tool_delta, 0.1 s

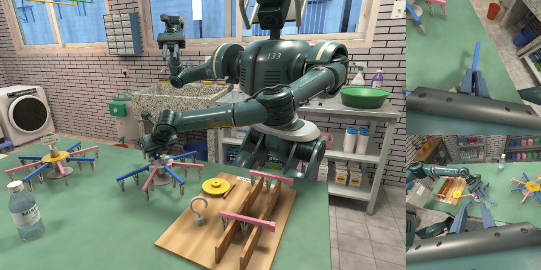R -133 71 1022, -4 61 -79, -100 0 5, 30. L -195 379 801, -41 71 57, 81 0 58, 9. Base. Camera 462, -1 37 93, 100 4 0

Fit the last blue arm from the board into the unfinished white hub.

R500500500 L496500504500500500491 B500500500
